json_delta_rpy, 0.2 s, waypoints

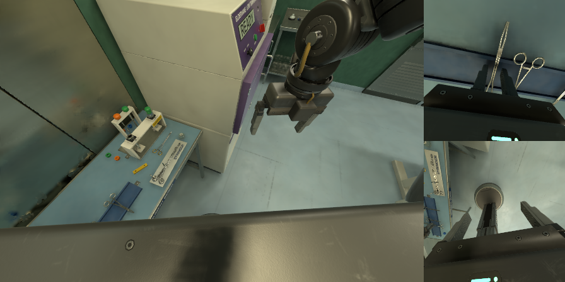R 339 -185 1337, 0 0 -100, 0 -100 0, 110. L 97 526 905, 0 0 -100, 89 -46 0, 28. Camera 120 -4 1623, 55 -3 -83, -6 -100 0

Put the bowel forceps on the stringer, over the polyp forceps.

{"right": {"position": {"x": 0.6, "y": 0.5, "z": -0.1}, "rotation": {"roll": 0.0, "pitch": 0.0, "yaw": -0.1}}, "left": {"position": {"x": 1.0, "y": 0.4, "z": -0.7}, "grip": 0.00}}
